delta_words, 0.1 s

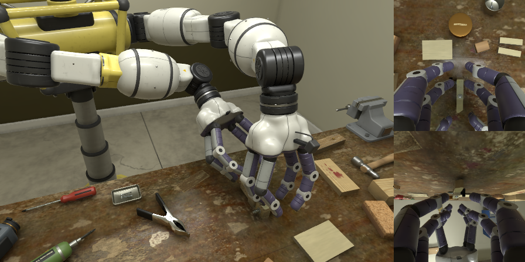R 171 538 570, 47 50 -73, 84 0 54, 56, tips 29 -40 234, 29 41 235, -29 40 235, -29 -41 235. L 232 525 437, 13 94 -31, -92 0 -39, 30, tips 29 28 234, 29 -28 234, -29 -28 234, -29 28 234. Camera 1534, 2 58 81, 100 -4 0

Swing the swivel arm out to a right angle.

R right 2 down 17 near 14 open 1t500500500i500500500m500500500r500500500 L left 2 down 22 near 1 open 1i500499500m500500500r500500500
